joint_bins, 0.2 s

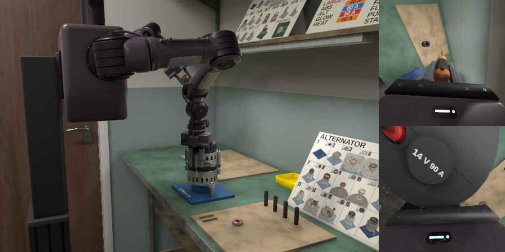R joints 96 8 -116 97 -64 3 134, 413 10 143, 0 0 -100, 70 -71 0, 28. L joints 147 75 -123 125 -73 -6 28, 513 312 437, 64 0 -77, 72 -34 60, 32. Torso joints 886. Base. Camera -87 -1055 494, 40 90 -17, 91 -40 0

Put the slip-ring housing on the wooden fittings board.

128 128 128 127 128 129 127 45 128 128 128 128 128 128 128 54 128 128 128 128
